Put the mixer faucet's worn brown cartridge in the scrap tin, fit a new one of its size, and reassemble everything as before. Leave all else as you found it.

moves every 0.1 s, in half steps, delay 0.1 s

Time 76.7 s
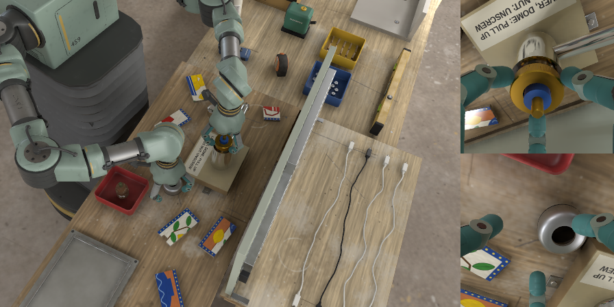C558 R481785395500600500556500583071t500457647i538522646m462522646e414719375 L518764422500600500525500597049t500532646i528484646m471483646e507705492

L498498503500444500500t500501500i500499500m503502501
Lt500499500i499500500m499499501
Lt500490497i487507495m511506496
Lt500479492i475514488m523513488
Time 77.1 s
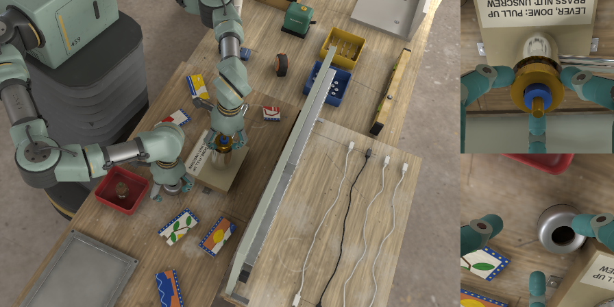C558 R481785395500600500556500583071t500457647i538522646m462522646e414719375 L518764422500600500492500600048t500532647i528484647m472484647e507706492

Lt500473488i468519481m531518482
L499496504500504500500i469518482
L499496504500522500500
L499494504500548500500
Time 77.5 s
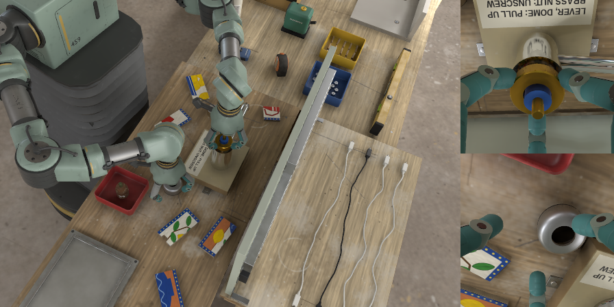C558 R481785395500600500556500583071t500457647i538522646m462522646e414719375 L518764422499600500493500600043t500530646i526485646m474485645e507706492

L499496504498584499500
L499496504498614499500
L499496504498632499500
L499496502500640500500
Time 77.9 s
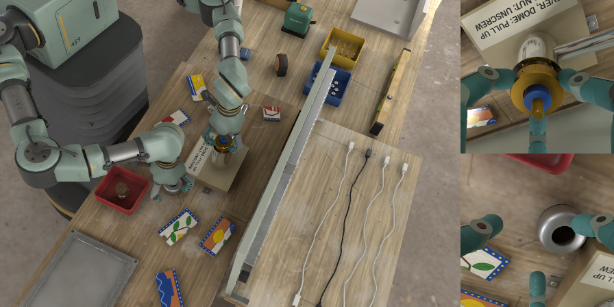C558 R481785395500600500556500583071t500457647i538522646m462522646e414719375 L518764422500600500541500591043t500529646i525485646m474485645e507705493

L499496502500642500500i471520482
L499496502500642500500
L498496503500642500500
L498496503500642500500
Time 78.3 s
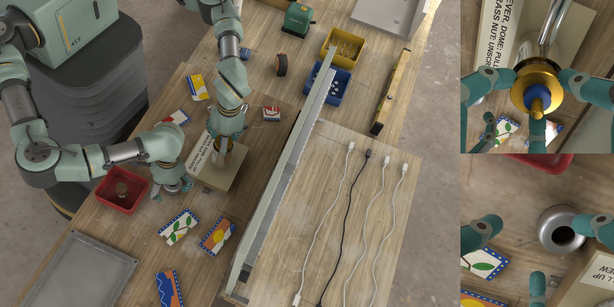C558 R481785395500600500556500583071t500457647i538522646m462522646e414719375 L518764422500600500594500533043t500529646i526485646m474485645e506702492

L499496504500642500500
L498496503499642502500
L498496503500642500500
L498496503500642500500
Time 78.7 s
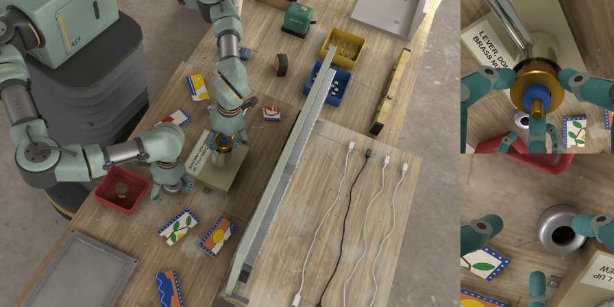C558 R481786395500600500556500583071t500457647i538522646m462522646e414719375 L518764422500600501588500453043t500529646i526485646m474485645e506701492

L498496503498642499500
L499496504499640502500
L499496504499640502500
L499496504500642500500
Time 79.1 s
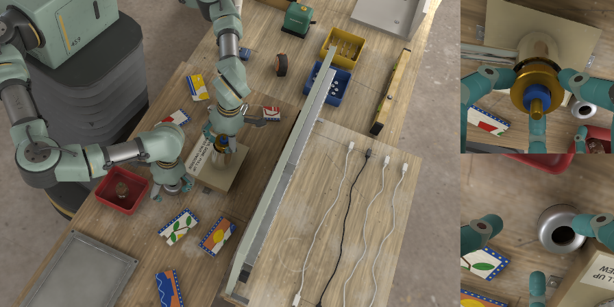C558 R481785395500600500556500583071t500457647i538522646m462522646e414719375 L518764422500600500527500404043t500529646i525485646m474485645e506699492

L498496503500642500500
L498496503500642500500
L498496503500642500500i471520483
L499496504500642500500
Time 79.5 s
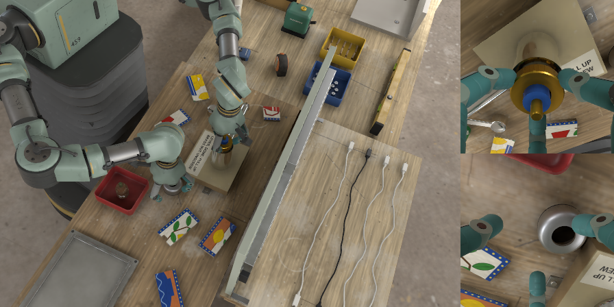C558 R481785395500600500556500583071t500457647i538522646m462522646e414719375 L518764422500600500448500415043t500529646i525485646m474485646e505698492

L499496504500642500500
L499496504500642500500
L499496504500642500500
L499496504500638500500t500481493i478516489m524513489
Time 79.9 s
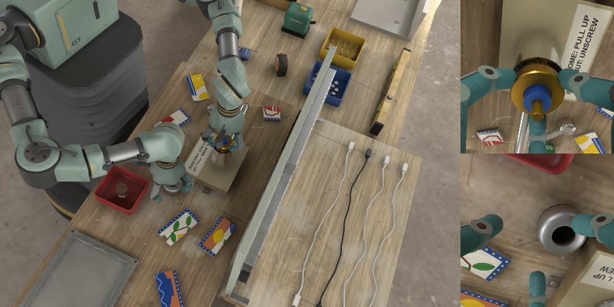C558 R481785395500600500556500583071t500457647i538522646m462522646e414719375 L518764422500600500402500480043t500530646i525485646m474485645e505697492

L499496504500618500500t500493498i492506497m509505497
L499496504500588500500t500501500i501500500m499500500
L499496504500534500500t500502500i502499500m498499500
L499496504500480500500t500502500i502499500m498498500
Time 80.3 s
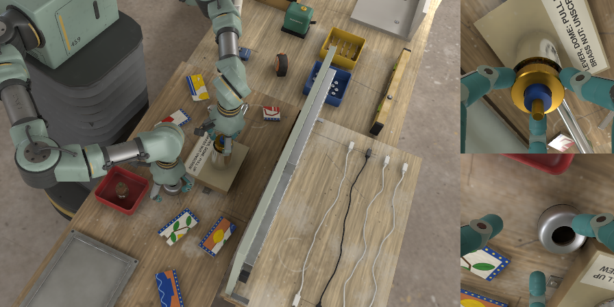C558 R481785395500600500556500583071t500457647i538522646m462522646e414719375 L518764422500600500410500543047t500532646i527484646m472485646e505696492

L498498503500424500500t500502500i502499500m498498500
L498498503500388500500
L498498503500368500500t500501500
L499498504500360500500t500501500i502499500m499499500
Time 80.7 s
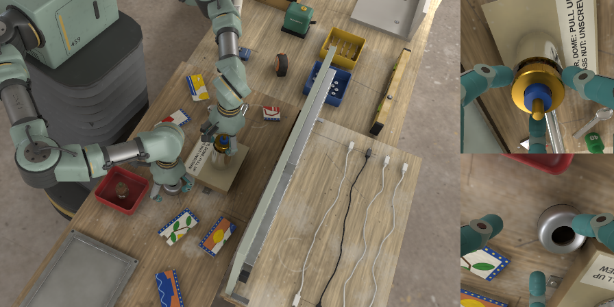C558 R481785395500600500556500583071t500457647i538522646m462522646e414719375 L518764422500600500400500503052t500534646i529483646m470483646e505696491

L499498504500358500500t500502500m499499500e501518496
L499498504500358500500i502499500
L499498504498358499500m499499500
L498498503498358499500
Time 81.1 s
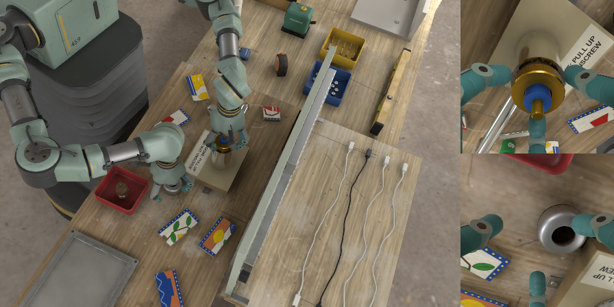C558 R481786395500600500556500583071t500457647i538522646m462522646e414720375 L519764422500600500429500429055t500536646i531482646m469482646e505698492

L496498505500358500500
L498498503500360500500
L498496503500360500500
L498498503500360500500
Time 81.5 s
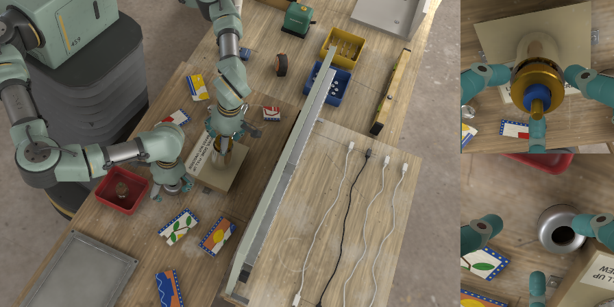C558 R481785395500600500556500583071t500457647i538522646m462522646e414719375 L519764422500600500503500400056t500536646i531482646m469482646e506699492

L498496503500358500500
L499498504500358500500
L499496504500358500500
L498498503500358500500
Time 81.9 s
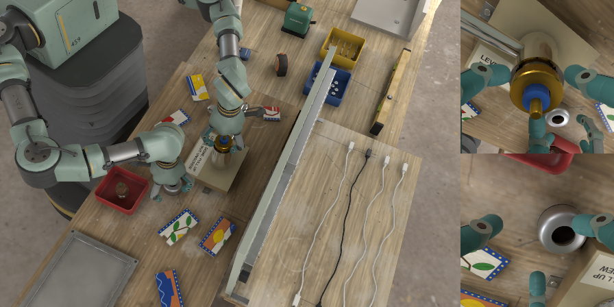C558 R481785395500600500556500583071t500457647i538522646m462522646e414719375 L519764422500600500575500434056t500536646i531482646m469482646e506700492

L499498504500358500500
L499498504500358500500
L499498504500360500500
L496498505500360500500
